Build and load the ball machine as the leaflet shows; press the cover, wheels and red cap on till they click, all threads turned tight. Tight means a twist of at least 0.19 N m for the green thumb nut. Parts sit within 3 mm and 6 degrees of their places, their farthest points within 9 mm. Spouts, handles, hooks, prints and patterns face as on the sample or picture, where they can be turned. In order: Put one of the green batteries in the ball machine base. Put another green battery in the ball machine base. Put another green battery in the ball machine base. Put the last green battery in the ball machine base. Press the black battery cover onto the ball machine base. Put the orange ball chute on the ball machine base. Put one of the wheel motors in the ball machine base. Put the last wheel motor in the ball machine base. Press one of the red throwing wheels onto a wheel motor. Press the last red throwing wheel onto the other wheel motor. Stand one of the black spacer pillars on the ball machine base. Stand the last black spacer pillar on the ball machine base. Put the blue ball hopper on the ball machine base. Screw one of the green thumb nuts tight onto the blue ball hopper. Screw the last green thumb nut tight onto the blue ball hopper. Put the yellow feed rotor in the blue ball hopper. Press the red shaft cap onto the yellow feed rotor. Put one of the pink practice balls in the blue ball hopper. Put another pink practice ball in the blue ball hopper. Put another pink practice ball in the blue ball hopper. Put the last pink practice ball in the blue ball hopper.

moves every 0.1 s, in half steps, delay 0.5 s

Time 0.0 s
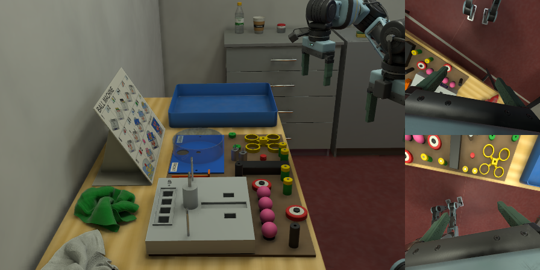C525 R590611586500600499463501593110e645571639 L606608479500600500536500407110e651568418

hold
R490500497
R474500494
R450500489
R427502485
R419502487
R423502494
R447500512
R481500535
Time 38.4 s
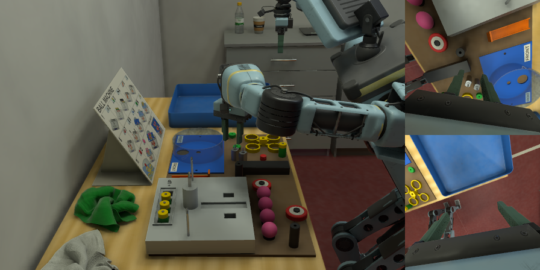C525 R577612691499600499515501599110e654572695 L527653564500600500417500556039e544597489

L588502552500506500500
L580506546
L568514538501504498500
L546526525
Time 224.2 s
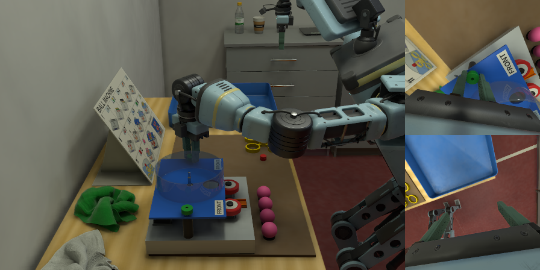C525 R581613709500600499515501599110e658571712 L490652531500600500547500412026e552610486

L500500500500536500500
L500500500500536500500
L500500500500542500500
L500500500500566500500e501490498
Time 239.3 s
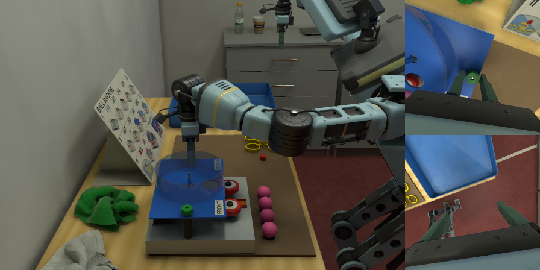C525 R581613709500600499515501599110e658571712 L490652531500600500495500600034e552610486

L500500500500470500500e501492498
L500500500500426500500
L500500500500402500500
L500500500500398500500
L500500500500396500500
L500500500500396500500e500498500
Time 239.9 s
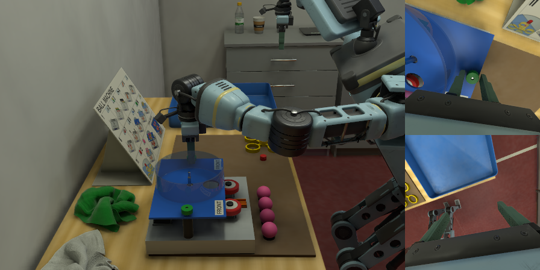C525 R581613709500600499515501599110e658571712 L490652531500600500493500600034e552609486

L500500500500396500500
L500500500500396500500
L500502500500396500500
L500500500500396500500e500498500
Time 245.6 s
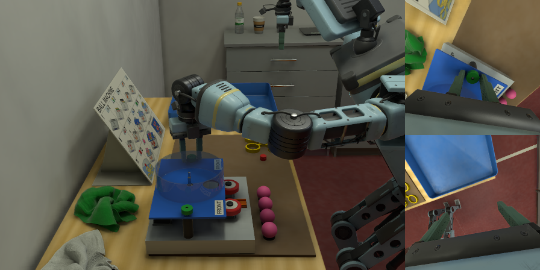C525 R581613709500600499515501599110e658571712 L490652531500600500597500525035e552611486

L518462522500516500504
L528476538500524500500
L535492546500532500500
L541502553500536500500e498490504
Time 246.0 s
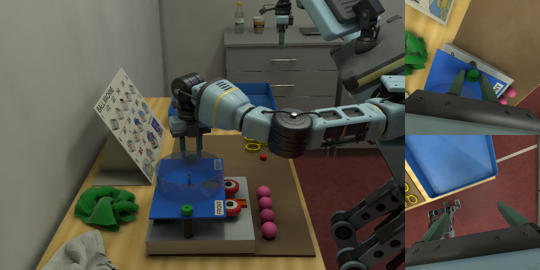C525 R581613709500600499515501599110e658571712 L490649531500600500597500524035e551610487

L542510556500536500500e501484503
L543512554500536500500
L542512556501536498500
L544516557501538498500
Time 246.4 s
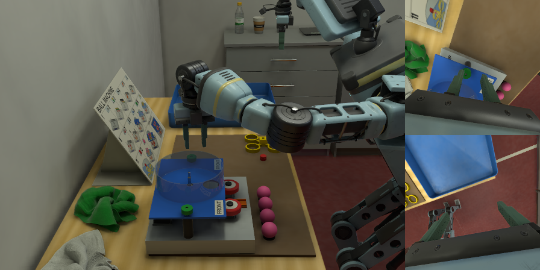C525 R581613709500600499515501599110e658571712 L495642538500600500600500510039e551608488

L542512556500538500500
L543512554500536500500
L543512554500536500500
L542512556500536500500e491502527
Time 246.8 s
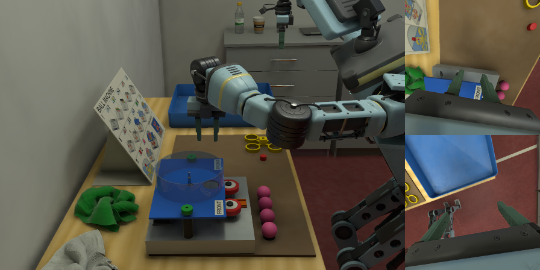C525 R581612709500600499515501599110e658571713 L505644549500600500598500482039e551607490

L542514556501536498500e491500531
L543512554501536498500
L542512556500538500500
L542516556500538500500
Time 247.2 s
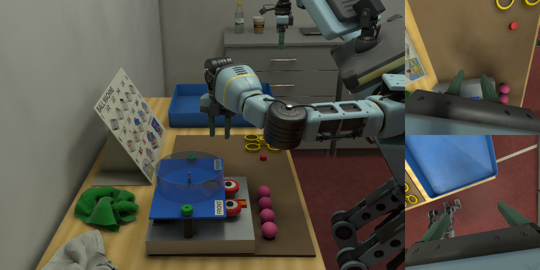C525 R581613709500600499515501599110e658571713 L514647561500600500590500455039e549609495

L542512556500536500500
L543512554500536500500
L543514554500538500500
L542514556500536500500
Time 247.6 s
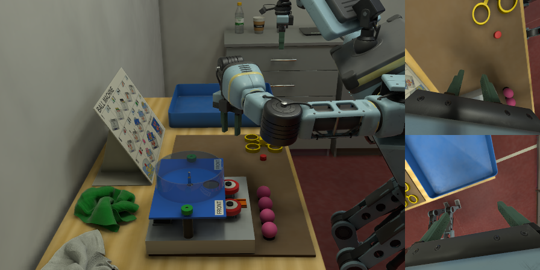C525 R581612709500600499515501599110e658571713 L524650573500600500574500432039e548610502

L542512556500536500500e497502547
L542512556501536498500e499498548
L543512554501536498500
L543512554502538501500
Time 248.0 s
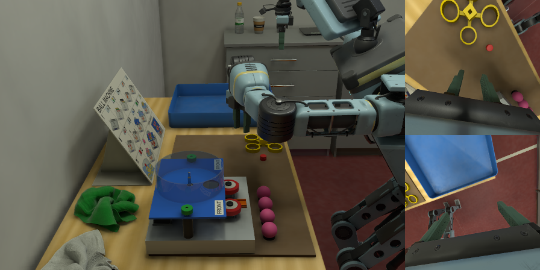C525 R581613709500600499515501599110e658571713 L533653585500600500552500414039e546611511

L542516551500536500500
L535520546500530500500
L525522535500522500500
L515524523500514500500
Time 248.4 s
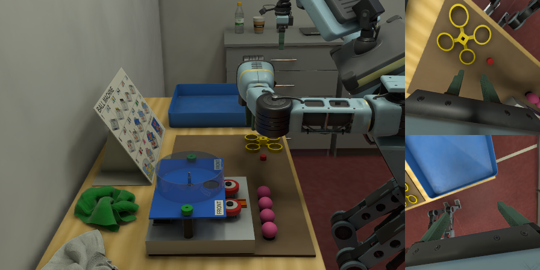C525 R581613709500600499515501599110e658571712 L543656597500600500526500404039e546612522

L510520512500508500500
L503514504
hold
L500502500
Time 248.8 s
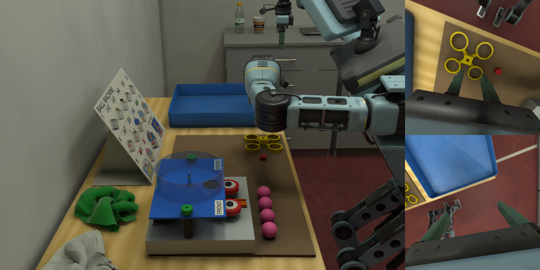C525 R581613709500600499515501599110e658571712 L552659607500600500502500400039e548614531

L500500500
hold
hold
hold
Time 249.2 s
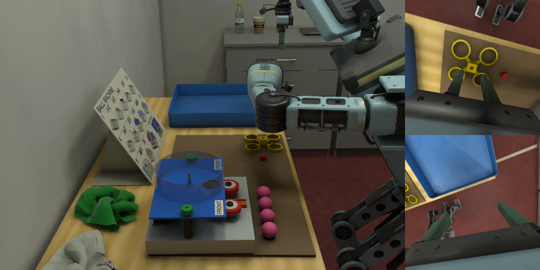C525 R581613709500600499515501599110e658571712 L553663609500600500496500400039e548616532

L500510500503500499500
L499524502
L499538502500502500500
L501546503
L502546501500502500500
L502540501e501514498
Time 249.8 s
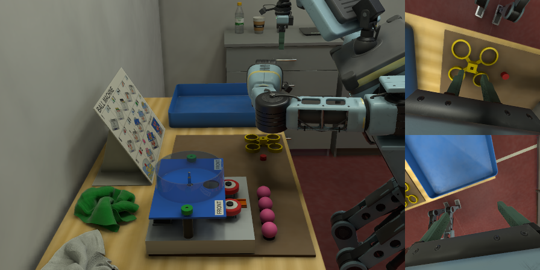C525 R581613709500600499515501599110e658571712 L553664609500600501497501400039e548616532

L500526500
L500512500
L500504500
hold
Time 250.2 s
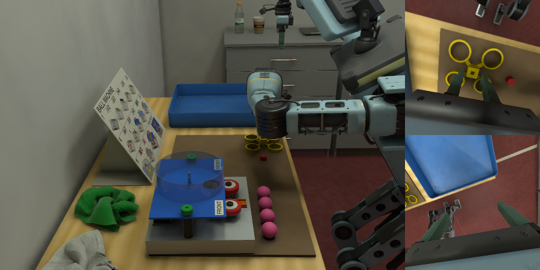C525 R581613709500600499515501599110e658571712 L553673610500600501495501400039e548622532

L500500500500500500483
hold
hold
hold
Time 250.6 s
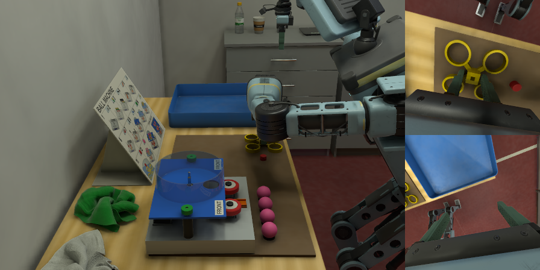C525 R581613709500600499515501599110e658571712 L553677610500600501495501400039e548623532

hold
L500500500500500500494
L500498500
L498488499
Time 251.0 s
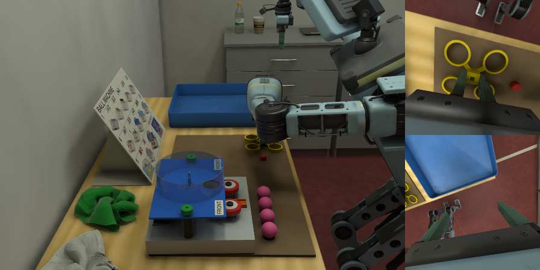C525 R581613709500600499515501599110e658571712 L553677610500600501495501400026e548623532

L497472496
L494456486
L486446473
L475444455
L465446439
L461452425
L457456419e499474424
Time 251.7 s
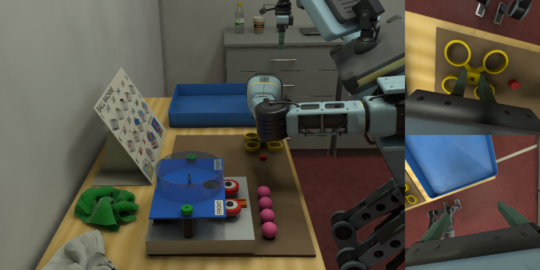C525 R581613709500600499515501599110e658571712 L553673609500600501495501400026e548620531

L455456418e503474426
L455456418498498499500e506476432
L455456418e510478434
L455456418e514478431
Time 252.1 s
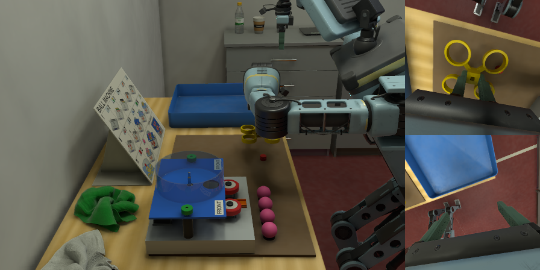C525 R581613709500600499515501599110e658571712 L547661599500600501495501400026e546615519

L455458418e518464431
L457456419e520458441
L457454419
L455458418e521470448
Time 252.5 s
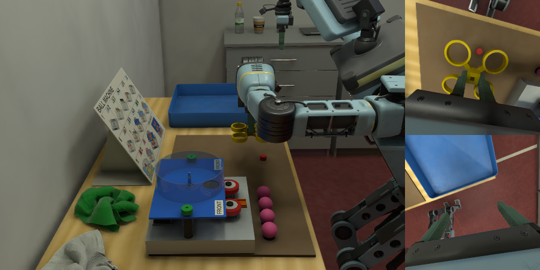C525 R581612709500600499515501599110e658571712 L537651581500600501496501400026e547609503

L455460418500498500500e525464452
L454454420e525468457
L456458416
L454464416e519480469
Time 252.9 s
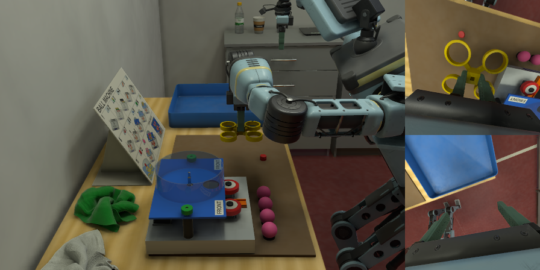C525 R581612709499600499515501599110e658570713 L526641563500600501496501400026e551602490

L454480416e520476472
L453486415
L452494412
L451500409499498502500
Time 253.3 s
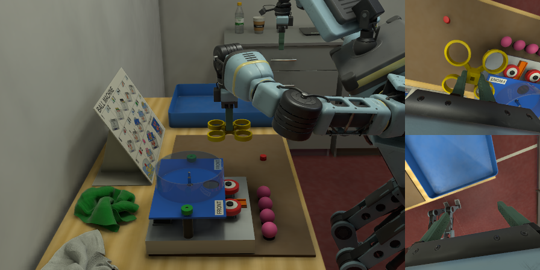C525 R581613709500600499515501599110e658571712 L516632546500600501497501400026e556596480

L451502409
L453502413
L456506421e500498500
L462512432e496498505
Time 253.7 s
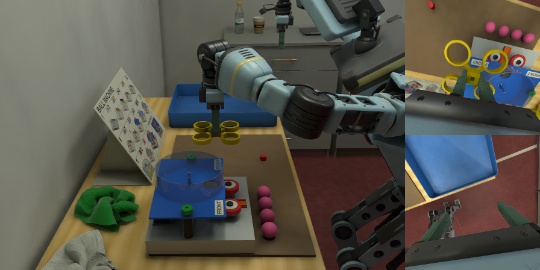C525 R581613709500600499515501599110e658571712 L505628527500600501497501400026e560594475

L474522454e495506502
L485532472e500512496
L494536486
L497532496500498500500
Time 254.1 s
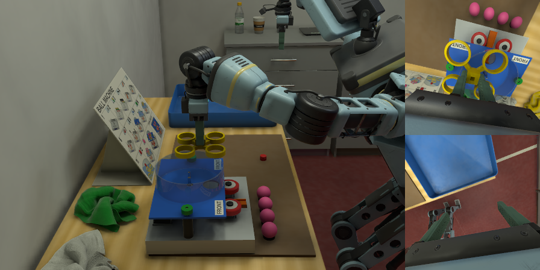C525 R581613709500600499515501599110e658571712 L495628508500600501498501400026e560595473

L499522502
L499510502
hold
hold
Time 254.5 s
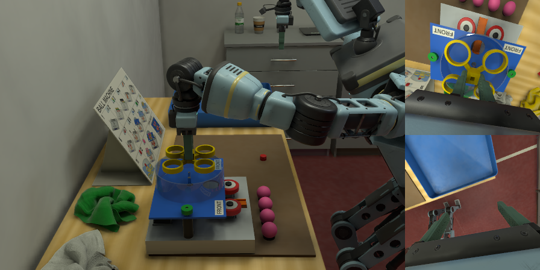C525 R581613709500600499515501599110e658571712 L489634499500600500498500400026e560597472

hold
hold
hold
L502502501
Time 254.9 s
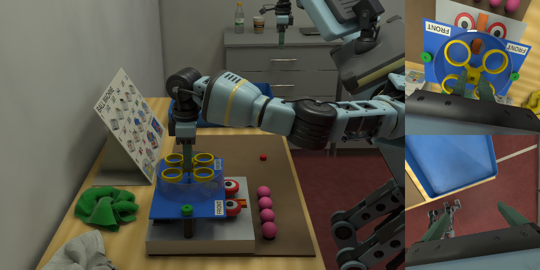C525 R581613709500600499515501599110e658571712 L489638499500600500498500400026e560599472

L502504501
L501506498
L501508498
L500510500
L500512500
L500512500
L500510500
L500510500
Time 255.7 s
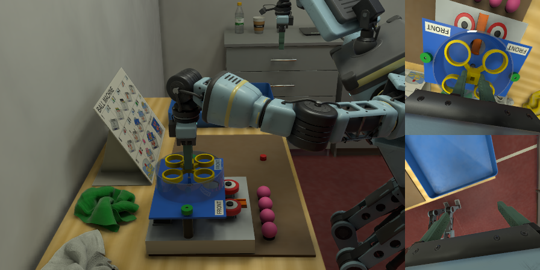C525 R581613709500600499515501599110e658571712 L489639499500600500498500400026e560599471

L500510500
L500510500
L500512500
L500512500
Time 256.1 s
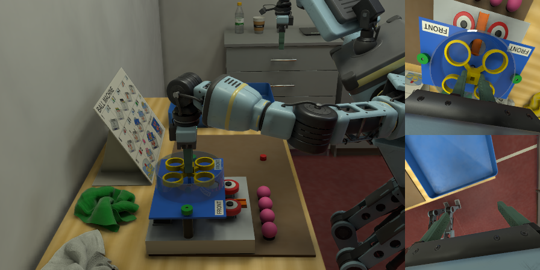C525 R581613709500600499515501599110e658571712 L489641499500600500498500400026e560601471

L500510500
L500510500
L500510500
L500510500
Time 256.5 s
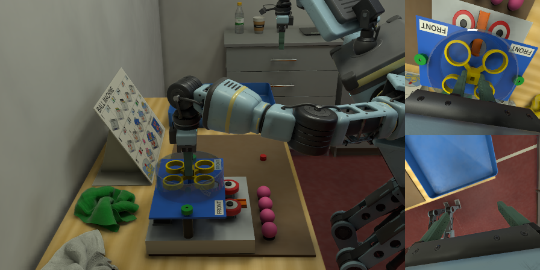C525 R581613709500600499515501599110e658571712 L489644499500600500498500400026e561602470

L500510500
L500512500
L500512500
L500508500
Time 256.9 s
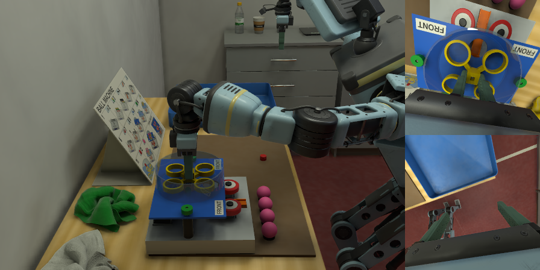C525 R581613709500600499515501599110e658571712 L489646499500600500498500400026e561603470

hold
hold
L500502500500500500510
L500502500500500500508
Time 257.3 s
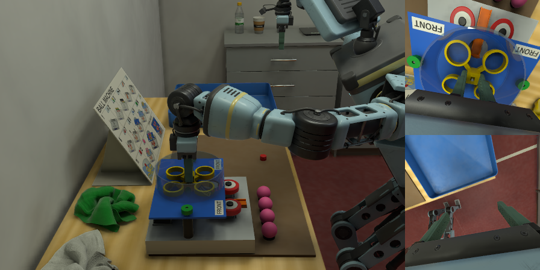C525 R581613709500600499515501599110e658571712 L489649499500600500498500400026e561604470

hold
hold
L500492500
L499478502
L503458508500502500500
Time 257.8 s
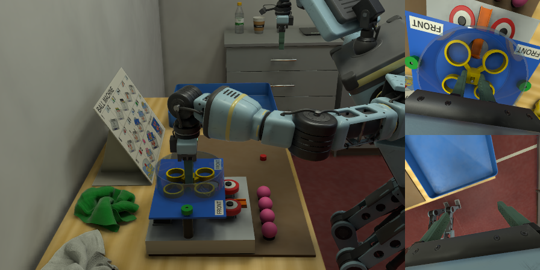C525 R581613709500600499515501599110e658571712 L489649499500600500498500400034e561604470

L512444517498504499500e501468507
L525440535500508500500
L538446554500510500500
L549460568500512500500
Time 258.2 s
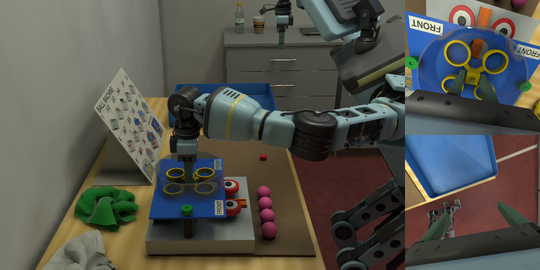C525 R581613709500600499515501599110e658571712 L489648499500600500498500400034e561603470

L556478581501516498500
L558496586501518498500
L560510587500518500500e494496508
L560520587500516500500
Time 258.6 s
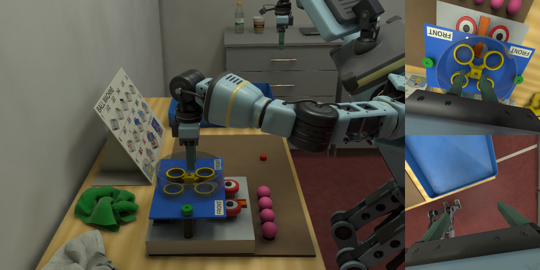C525 R581613709500600499515501599110e658571712 L493637504500600500494500400034e561598470

L560528587501516498500
L558538586501516498500
L557538583500516500500
L557538583501516498500e481508531
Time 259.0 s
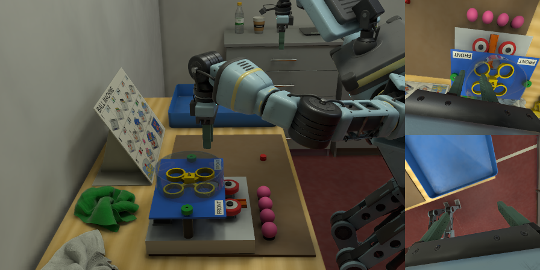C525 R581613709500600499515501599110e658571712 L506633521500600500482500402034e561597471

L559538584503516499500e479502539
L559538584502516501500
L557538583500516500500
L556538585501516498500
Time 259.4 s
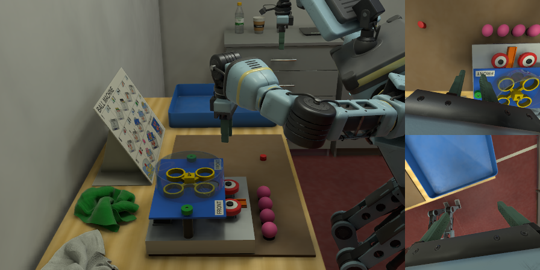C525 R581613709500600499515501599110e658571712 L519640540500600500470499404034e558599475

L557538583501518498500
L553538579500516500500
L548540570500514500500
L538538554502510501500e488512548
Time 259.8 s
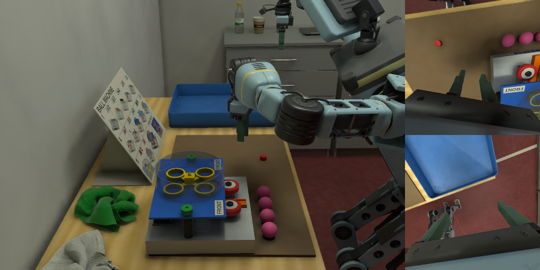C525 R581613709500600499515501599110e658571712 L533648558500600500459500409034e553600485

L524534534502506501500
L514526518
L505516507501502498500
L499506502
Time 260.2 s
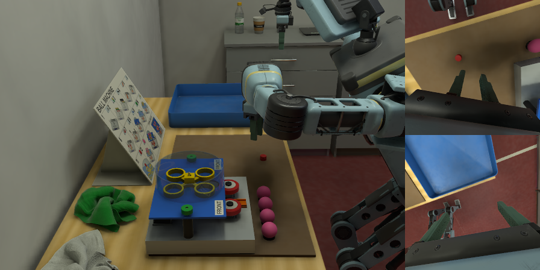C525 R581613709500600499515501599110e658571712 L545656575500600500448500414034e548604499

hold
L500500500
hold
hold
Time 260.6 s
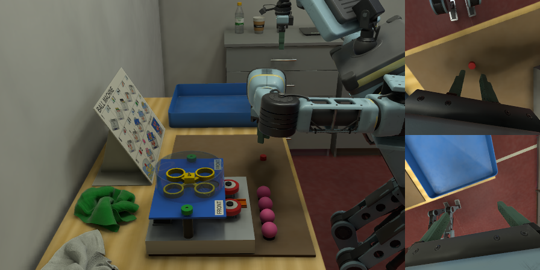C525 R581613709500600499515501599110e658571712 L550663582500600500445500417034e547607504

hold
L500514500
L500528500
L501546498
L501556498
L500556500
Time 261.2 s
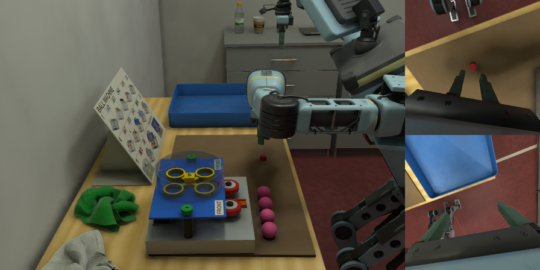C525 R581613709500600499515501599110e658571712 L550663582501600501444501417034e547607504

L500548500
L500532500e500508504
L500518500e500502504
hold
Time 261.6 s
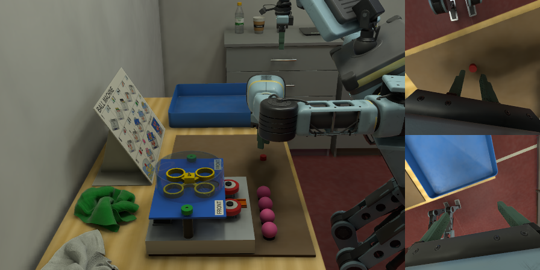C525 R581613709500600499515501599110e658571712 L550671582501600500444501417034e547612504

hold
L500498500499500502480
hold
L500500500500500500500
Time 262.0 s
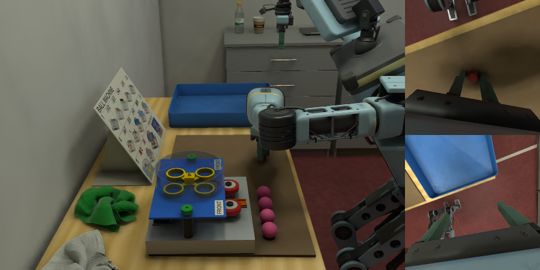C525 R581612709500600499515501599110e658571712 L550679582501600501444501417034e547615504

hold
hold
hold
L500498500500500500490
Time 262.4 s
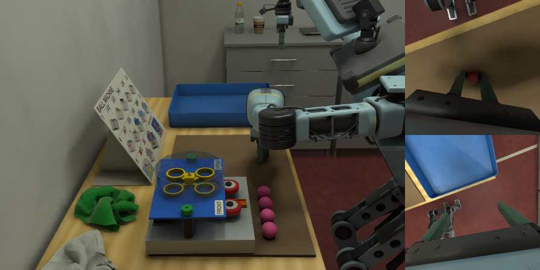C525 R581613709500600499515501599110e658571712 L550680582500600500444500417022e547615505

L497488496
L494474490
L485460477
L475450464
L464448447
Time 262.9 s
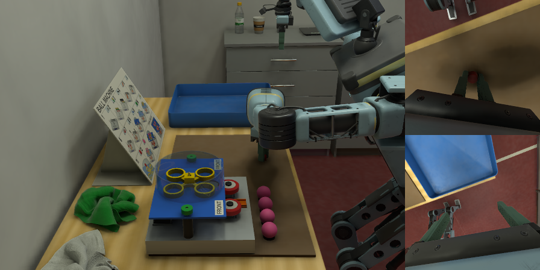C525 R581613709500600499515501599110e658571712 L550680582500600500444500417021e547615505

L453448433
L449450426
L447450425e524470443
L448452424
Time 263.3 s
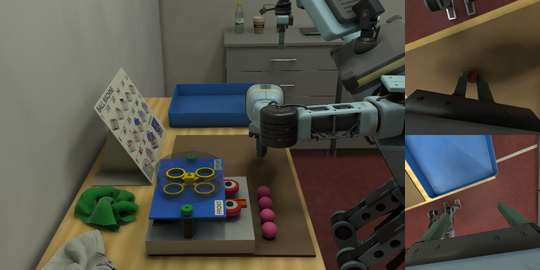C525 R581613709500600499515501599110e658571712 L547672577500600500444500417021e548611499

L447450425
L448454424
L447450425
L447450425
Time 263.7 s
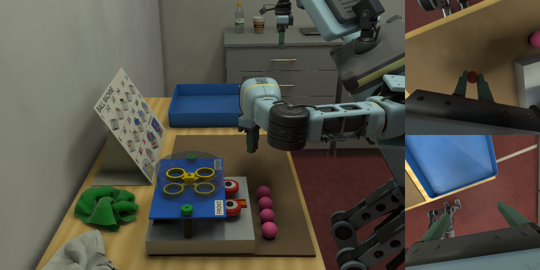C525 R581612709500600499515501599110e658571712 L536661562500600500444501417021e552606486

L447450425
L448452424e517480479
L448454424e515480483
L446460423e510488489
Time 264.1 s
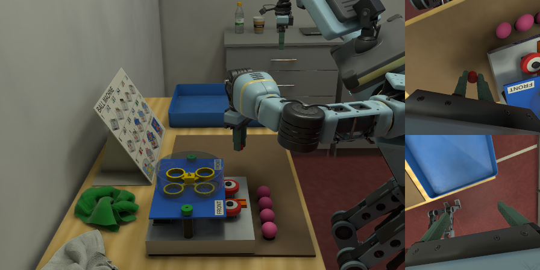C525 R581613709500600499515501599110e658571713 L524650546500600501444501417021e557602476

L443468421e508488493
L442480418
L442486418
L445496420
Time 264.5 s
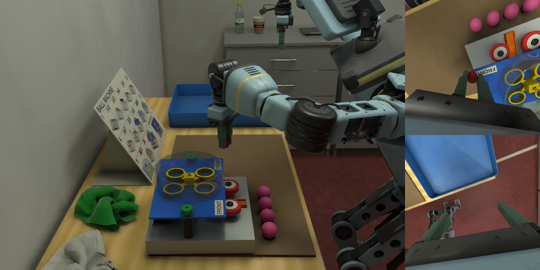C525 R581613709500600499515501599110e658571712 L512640530500600500444500417021e561599471

L451500427
L460506445
L472510462
L485510481
